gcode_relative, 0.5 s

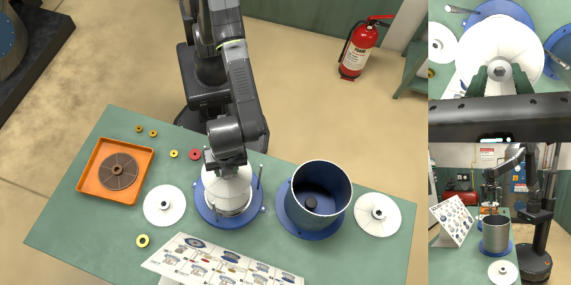R 540 -56 238, 0 0 -100, 5 100 0, 39. Base. Camera 917 -111 1170, -45 4 -89, 20 98 -6

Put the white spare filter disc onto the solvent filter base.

G91 G1 X0.4 Y0.5 Z-41.3 A0.0 B0.0 C0.0 S23.5
